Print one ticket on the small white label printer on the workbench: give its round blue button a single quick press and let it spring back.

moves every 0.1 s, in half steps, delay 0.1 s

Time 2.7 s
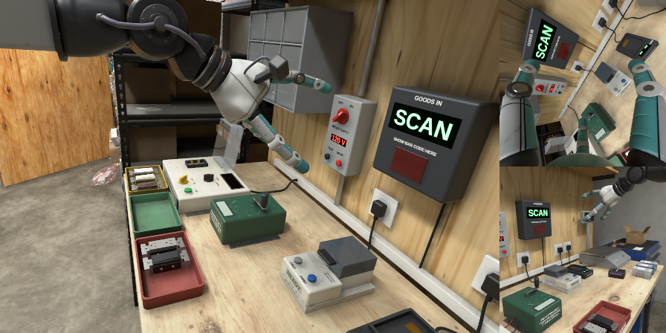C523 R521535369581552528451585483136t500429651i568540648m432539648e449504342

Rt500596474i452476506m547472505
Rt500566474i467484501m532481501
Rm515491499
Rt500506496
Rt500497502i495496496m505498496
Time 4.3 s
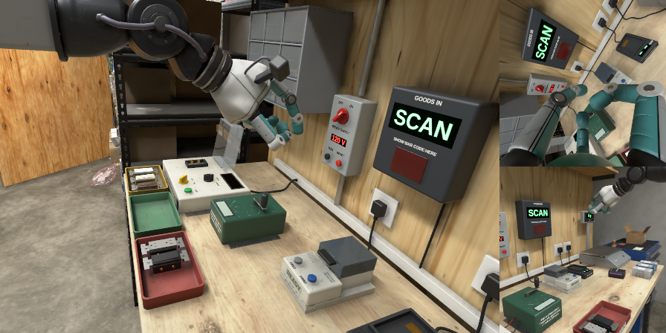C523 R521536369581552528451585483009t500500647i517510608m484509608e449504341

R500530500e498532499
R500540500e500538500
R499548502e500544500
R499556502e502548501
R500558500e502548501
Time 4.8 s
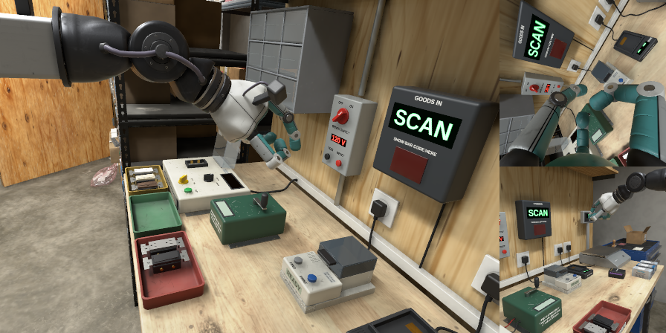C523 R521544369581552528451585483009t500500647i517510608m484509608e449512341

R500558500501500498500e504548500
R500554500e500548500
R500554500e500548500
R500554500e500548500
R500554500e500548500
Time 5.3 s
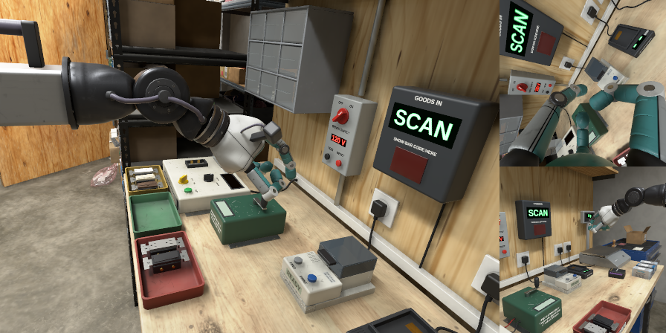C523 R521558369580553528450585483009t500500647i517510608m484509608e450527342

R500556500e500548500
R498556499e500548500
R498552499e500548500
R500552500e500548500
R500552500e502548501
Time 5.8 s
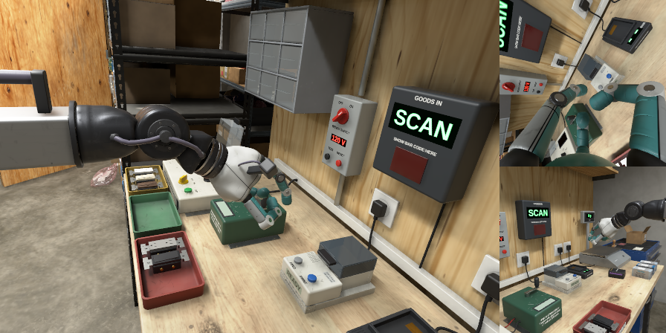C523 R521570369580553528450585483009t500500647i517510608m484509608e449537341

R500554500e502548501
R500554500e500548500
R500554500e502548501
R500556500e502548501
R500556500e502548501
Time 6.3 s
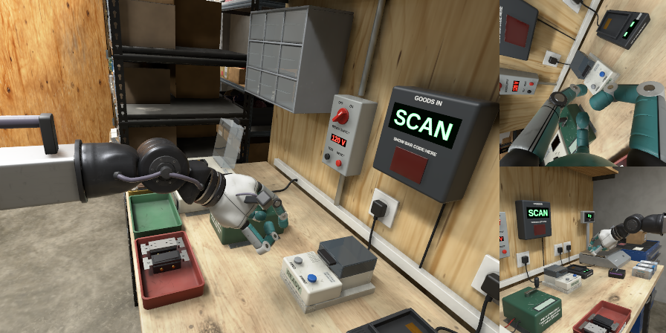C523 R521582369580553528450585483009t500500647i517510608m484509608e449549342

R500552500e500548500
R500552500e500548500
R500552500e500548500
R500556500e502548501
R500554500e502548501
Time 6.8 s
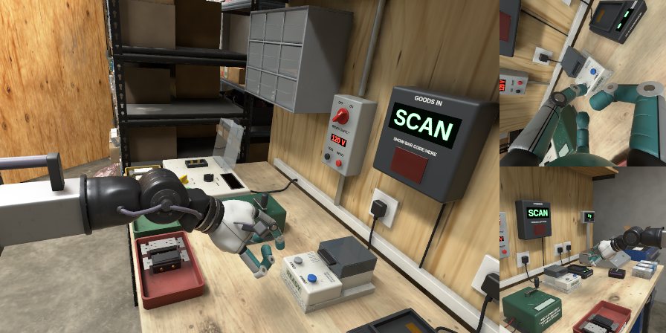C523 R521594369580553528450585483009t500500647i517510608m484509608e449562341

R500554500e500548500
R500552500e500548500
R500550500e498548499
R500542500e496548500
R500532500e496538500
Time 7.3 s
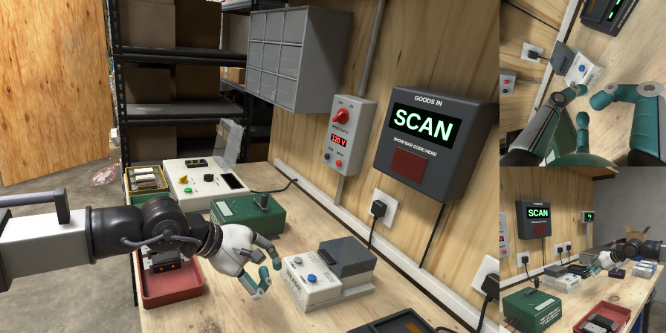C523 R521607369580553528450585483009t500500647i517510608m484509608e449574341

R500522500e498524499
R500510500e500512500
hold
hold
R523500509
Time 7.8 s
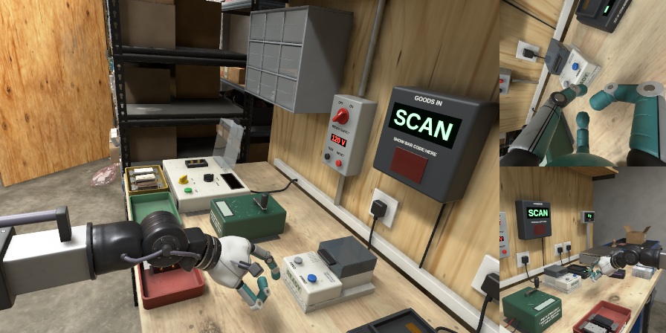C523 R521612369581551529451586484009t500500647i517510608m484509608e449580341

R550502521499500502500
R580510535500500504500
R589516538498502508500
R580520535497502512500
R561524528497502512500
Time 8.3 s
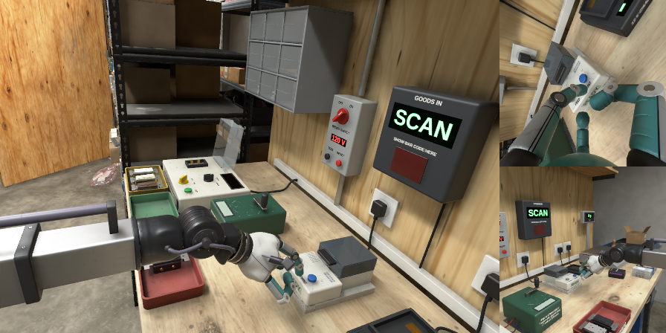C523 R536614375579555527448584483009t500500647i517510608m484509608e463580347

R537522516497502512500
R523522509497502512500
R511524505497502517500
R504528500496502518500
R502524501496502514500t500502499
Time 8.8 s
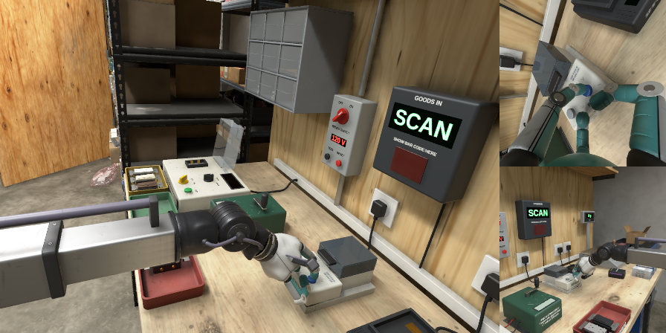C523 R543619379572564525438576482012t500497648i517510608m484509608e476580353

R506516501
R510498503500498493500t500510496
R506476501504496482500t500512496
R489462495506496475500t500511496
R460456485506498475500t500508497
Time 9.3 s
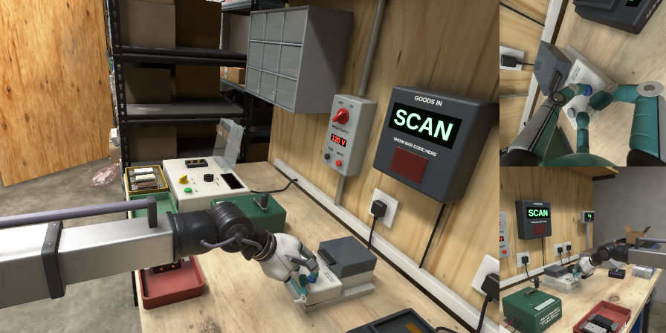C523 R542616378576559527444581482010t500501646i517510608m484509608e473580352

R432462477504498479500t500501499
R415470470503496483500t500497501
R410478466503496488500
R415486470502498492500
R436492478
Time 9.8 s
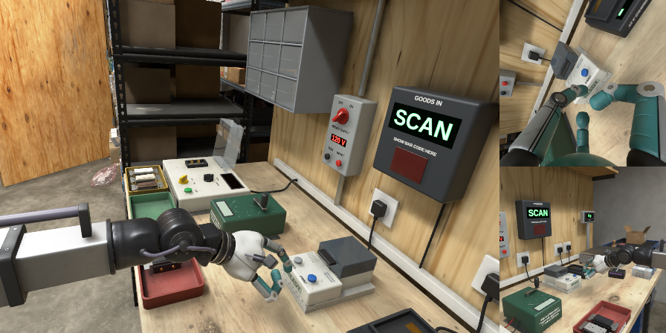C523 R523609371583547530455588484010t500501646i517510608m484509608e450580343

R456496485501500498500
R479498492
R492500498
hold
hold
Rt500495502i501500504m499500504
